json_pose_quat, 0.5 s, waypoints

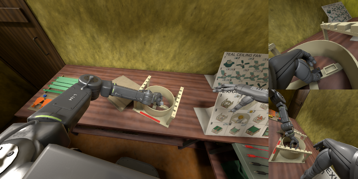R 450 -302 1083, 11 28 -95, 71 65 27, 81, tips 13 -10 103, 18 89 104, 3 90 105, -11 90 102, -24 88 86. L 546 -68 843, 3 -39 -92, -98 17 -10, 29, tips 12 -19 105, 20 -60 106, 5 -60 105, -9 -34 53, -18 -33 48. Base. Head 14 49. Camera 129 17 1418, 64 16 -75, 24 -97 0
{"right": {"position": [0.450, -0.302, 1.083], "rotation": [0.007, -0.392, -0.907, -0.154], "gripper": 0.081, "thumb": [0.013, -0.010, 0.103], "index": [0.018, 0.089, 0.104], "middle": [0.003, 0.090, 0.105], "ring": [-0.011, 0.090, 0.102], "little": [-0.024, 0.088, 0.086]}, "left": {"position": [0.546, -0.068, 0.843], "rotation": [0.115, 0.622, -0.758, 0.161], "gripper": 0.029, "thumb": [0.012, -0.019, 0.105], "index": [0.020, -0.060, 0.106], "middle": [0.005, -0.060, 0.105], "ring": [-0.009, -0.034, 0.053], "little": [-0.018, -0.033, 0.048]}, "base": [0.000, 0.000, 0.000], "head": [0.247, 0.850]}

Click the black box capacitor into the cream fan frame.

{"right": {"rotation": [0.007, -0.392, -0.907, -0.153]}, "left": {"position": [0.543, -0.065, 0.836], "rotation": [0.108, 0.614, -0.774, 0.110], "index": [0.019, -0.060, 0.106], "ring": [-0.009, -0.034, 0.055], "little": [-0.018, -0.033, 0.049]}}
